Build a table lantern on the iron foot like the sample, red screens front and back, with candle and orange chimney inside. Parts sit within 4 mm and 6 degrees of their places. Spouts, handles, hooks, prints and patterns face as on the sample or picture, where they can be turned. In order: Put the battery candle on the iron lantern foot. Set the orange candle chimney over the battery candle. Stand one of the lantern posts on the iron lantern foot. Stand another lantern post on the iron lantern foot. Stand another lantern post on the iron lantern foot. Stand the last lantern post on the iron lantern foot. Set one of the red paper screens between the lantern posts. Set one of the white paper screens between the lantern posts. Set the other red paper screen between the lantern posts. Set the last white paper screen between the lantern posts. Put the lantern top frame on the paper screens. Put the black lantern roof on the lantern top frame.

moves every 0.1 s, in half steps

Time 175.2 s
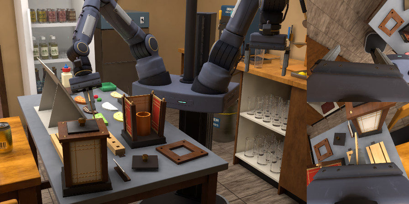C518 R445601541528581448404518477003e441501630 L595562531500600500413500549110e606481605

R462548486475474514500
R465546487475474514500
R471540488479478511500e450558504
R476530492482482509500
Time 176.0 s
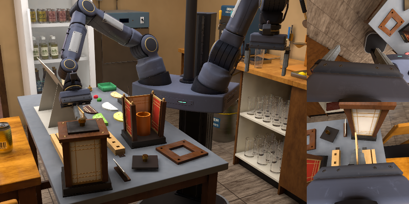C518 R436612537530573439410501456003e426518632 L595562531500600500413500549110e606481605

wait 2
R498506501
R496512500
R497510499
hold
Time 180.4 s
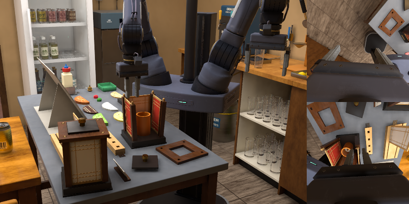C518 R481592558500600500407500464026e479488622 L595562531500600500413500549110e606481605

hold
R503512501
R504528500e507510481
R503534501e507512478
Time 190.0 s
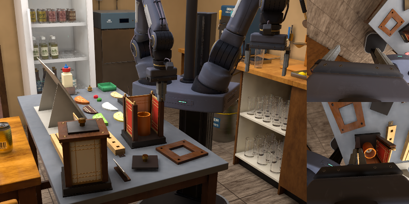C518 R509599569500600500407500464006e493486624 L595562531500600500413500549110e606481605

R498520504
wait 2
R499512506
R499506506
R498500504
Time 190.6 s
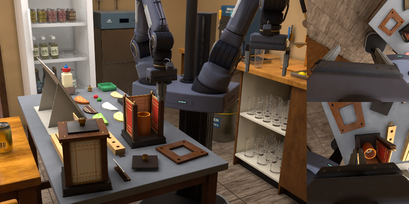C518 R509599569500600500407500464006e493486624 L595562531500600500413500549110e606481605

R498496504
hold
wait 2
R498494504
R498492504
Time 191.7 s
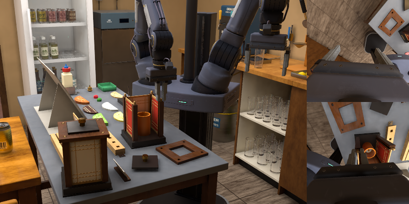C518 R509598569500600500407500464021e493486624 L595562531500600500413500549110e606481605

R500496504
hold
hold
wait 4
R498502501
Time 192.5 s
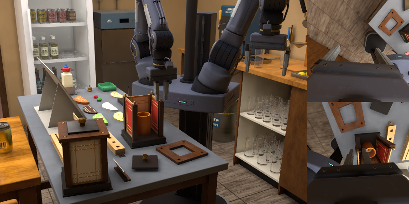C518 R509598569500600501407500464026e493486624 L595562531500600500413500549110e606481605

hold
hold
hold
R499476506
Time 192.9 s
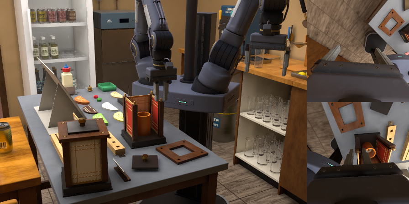C518 R509598569500600501407501464026e493486624 L595562531500600500413500549110e606481605

R496454512
R484456541
R471474573
R464488592
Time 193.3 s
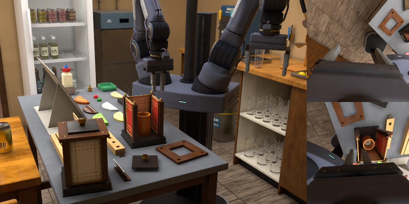C518 R505591579500600500407501464026e488481634 L595562531500600500413500549110e606481605

R463498593
R468506580
R477506560
R488504534
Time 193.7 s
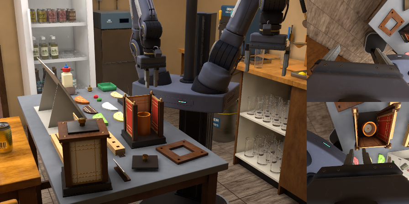C518 R499592594501600500407501464026e482478647 L595562531500600500413500549110e606481605

hold
R499500503
hold
R499500503
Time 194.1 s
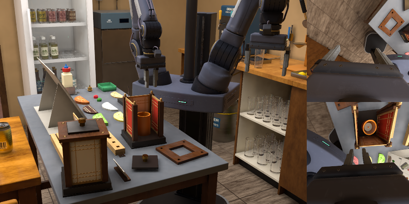C518 R499592595500600501407501464026e482478647 L595562531500600500413500549110e606481605

R503512501
R507524500
R506530501
R501528502
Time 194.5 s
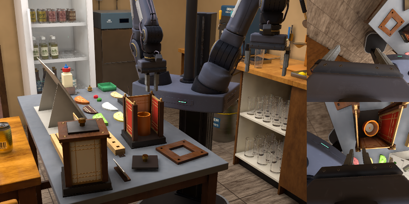C518 R500597594500600501407500464026e484479643 L595562531500600500413500549110e606481605

R499518503
hold
hold
R499498503500500500474
hold
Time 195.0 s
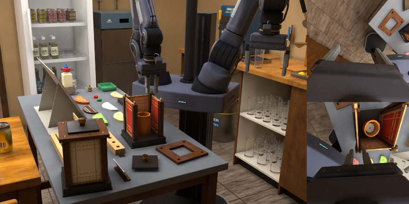C518 R500599595500600501407500464026e484479641 L595562531500600500413500549110e606481605

hold
hold
hold
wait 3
R497500502
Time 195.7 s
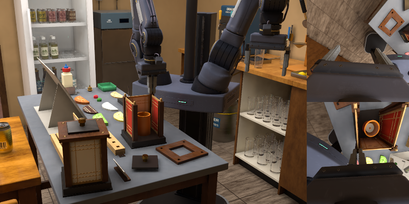C518 R500599595500600501407500464006e484479641 L595562531500600500413500549110e606481605

R493500504
R493504504
R496510505
R498514504500500500500
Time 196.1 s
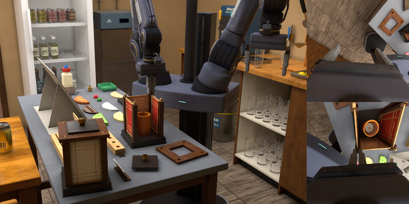C518 R499599595500600500407500464006e484479641 L595562531500600500413500549110e606481605

R498518504
R498516504
hold
hold
R500506504
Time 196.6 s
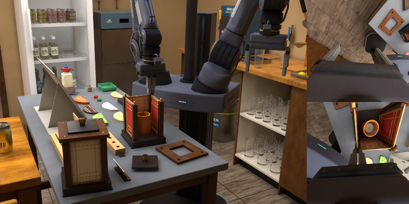C518 R499599594500600500407500464006e484479641 L595562531500600500413500549110e606481605

R499498506
R499496506
hold
hold
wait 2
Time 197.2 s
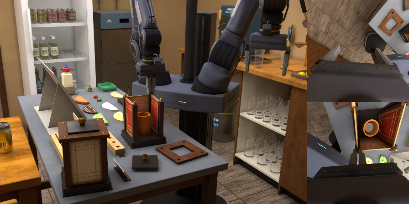C518 R499599595500600500407500464006e484479641 L595562531500600500413500549110e606481605

hold
R501494502
R501492502
hold
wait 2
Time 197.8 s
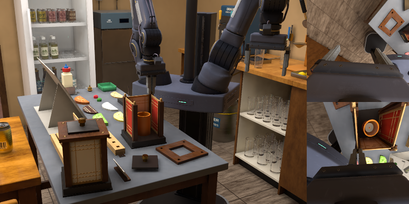C518 R499599595500600501407500464006e484479641 L595562531500600500413500549110e606481605

R501494502500500500520
hold
hold
hold
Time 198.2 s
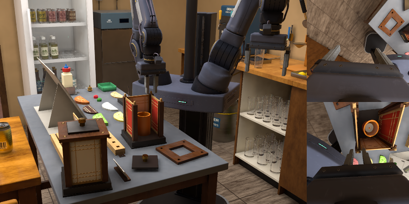C518 R499598595500600500407500464026e484479642 L595562531500600500413500549110e606481605

R498500504
hold
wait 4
R499502503
hold
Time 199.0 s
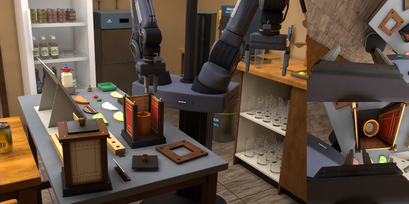C518 R499599595500600501407500464026e484479642 L595562531500600500413500549110e606481605

hold
hold
R497474502
R487454499
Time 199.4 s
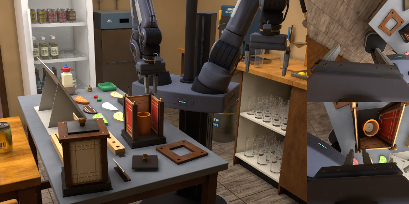C518 R499597595500600501407500464026e483479643 L595562531500600500413500549110e606481605

R458458487
R428476473
R409490466e477506491
R409500466
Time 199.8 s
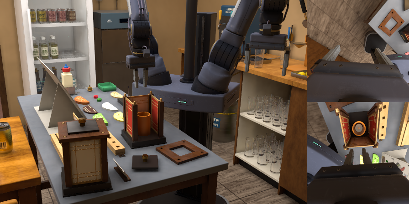C518 R486591590501600501407501464026e477479646 L595562531500600500413500549110e606481605

R421504470
R441508479
R467506490
hold
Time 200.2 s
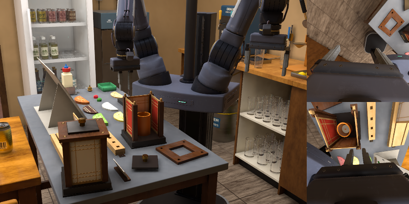C518 R473592585501600501407501464026e474481642 L595562531500600500413500549110e606481605

hold
hold
hold
hold
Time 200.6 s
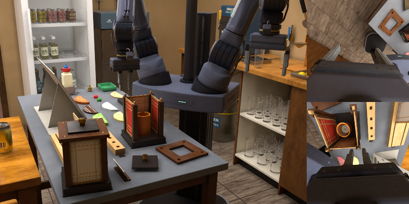C518 R473592585500600501407500464026e474481642 L595562531500600500413500549110e606481605

R500512500
R500526500
R499532503
R499528503
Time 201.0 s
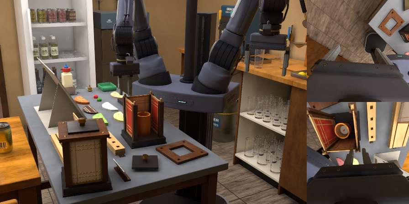C518 R473598584500600501407500464026e474482638 L595562531500600500413500549110e606481605

R500516504
hold
hold
R500498500500500500474
hold
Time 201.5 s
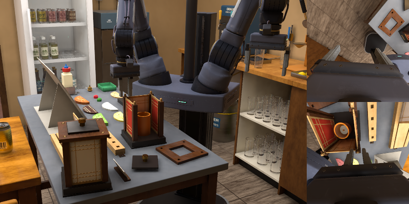C518 R473599584500600501407500464026e474482637 L595562531500600500413500549110e606481605

hold
hold
hold
hold
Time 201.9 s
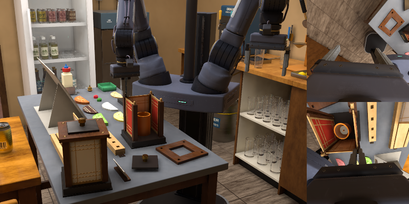C518 R473599584500600501407500464006e474482637 L595562531500600500413500549110e606481605

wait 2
R502502503
R503506505
R503510505
R502516503
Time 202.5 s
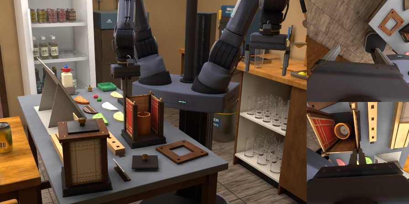C518 R473599584500600500407500464006e475482636 L595562531500600500413500549110e606481605

hold
R500516504
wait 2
R500504504
R499496506
hold
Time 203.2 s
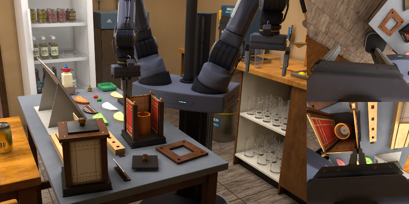C518 R473599584500600500407500464006e475482637 L595562531500600500413500549110e606481605

R499494503
hold
hold
R499494503500500500520
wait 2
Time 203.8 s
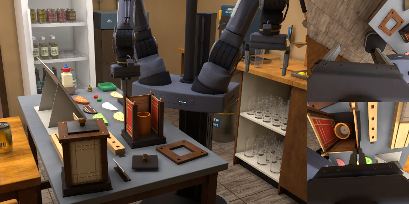C518 R473599585500600500407500464006e474482637 L595562531500600500413500549110e606481605

hold
hold
hold
hold
hold
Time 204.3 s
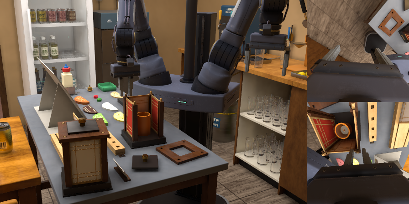C518 R473599584500600501407500464026e474482637 L595562531500600500413500549110e606481605

R498474501
R493452493
R469458467499498498500
R445480440501496497500
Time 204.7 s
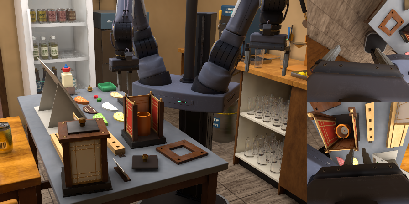C518 R471592581501600500407501463026e473481640 L595562531500600500413500549110e606481605

R432502428502496496500
R429512424502496496500
R432516428501496497500
R431516426501496497500
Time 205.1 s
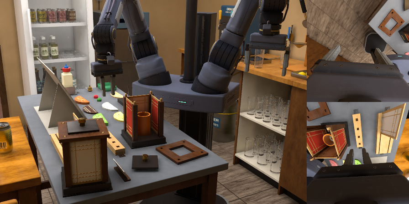C518 R456593565503600502408504460026e467489626 L595562531500600500413500549110e606481605

R433516426501496497500e475552433
R431518426501496497500e474558431
R431520426
R433520426499498498500
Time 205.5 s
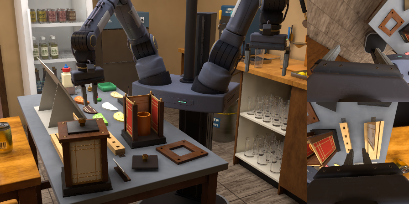C518 R441597549506600503409506458026e461501612 L595562531500600500413500549110e606481605

R444518439499498498500
R457516456499498498500
R475510476499498498500
hold
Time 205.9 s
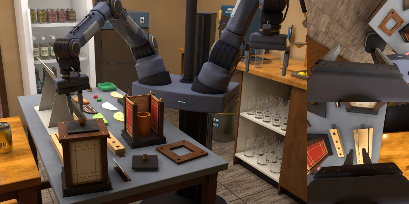C518 R431601539507600504410508456026e456513604 L595562531500600500413500549110e606481605

hold
hold
hold
hold
R500498500
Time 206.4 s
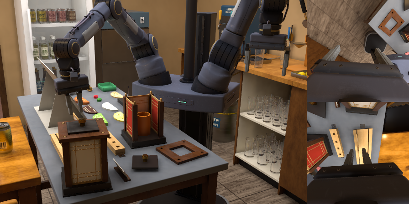C518 R431601539507600503410508456026e456513604 L595562531500600500413500549110e606481605

hold
hold
hold
R502516503
R503534505
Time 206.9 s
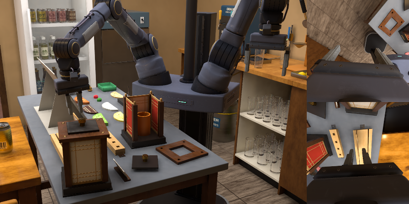C518 R432602539507600503410508456026e456513603 L595562531500600500413500549110e606481605

R503542505499502498500
R503536505
R502522503500500500500
hold
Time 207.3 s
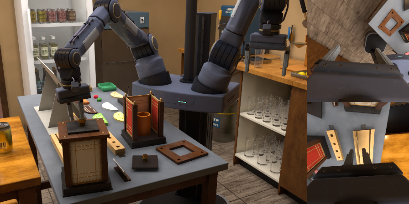C518 R432610539508600503410508457026e455516602 L595562531500600500413500549110e606481605

hold
R499498503500500500474
hold
hold
hold
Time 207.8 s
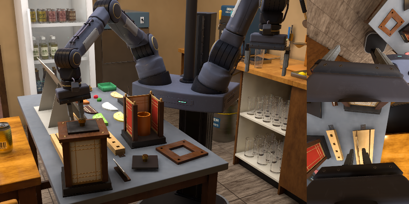C518 R432610539508600503410508457017e455516602 L595562531500600500413500549110e606481605

hold
hold
hold
hold
R498474501
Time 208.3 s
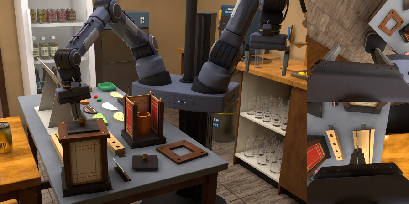C518 R432610539508600503410508457002e455516602 L595562531500600500413500549110e606481605

R499448503500498500500
R512428507498490501500
R528426513497480499500
R544430519497470499500
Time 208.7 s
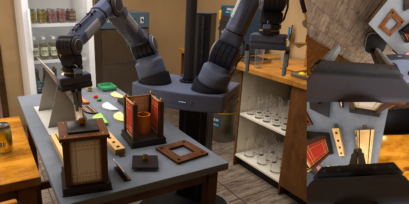C518 R435597540507600503414508450002e457509606 L595562531500600500413500549110e606481605

R554436525498464501500
R560436526498462501500
R560438526497462499500
R560436526497460499500
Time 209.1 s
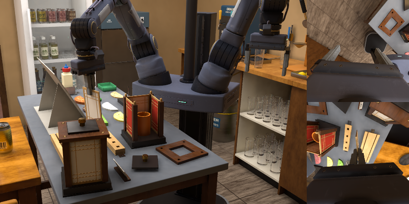C518 R447584545506600502430506429002e462498615 L595562531500600500413500549110e606481605

R558436527498460501500
R558436527497460502500
R560436526496460500500
R557438525498462501500
